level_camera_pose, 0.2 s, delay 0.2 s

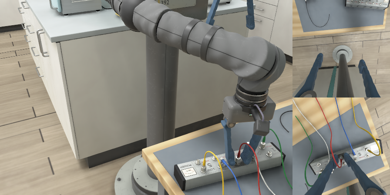R 216 491 533, 0 100 0, -99 0 -11, 20. L 251 284 883, 0 100 0, -98 0 -21, 124. Camera 546, 0 52 86, 100 1 0
R554623383500600500401500489020 L563571471500600500402500479124

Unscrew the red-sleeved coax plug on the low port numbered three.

R554623383500600500414500551000
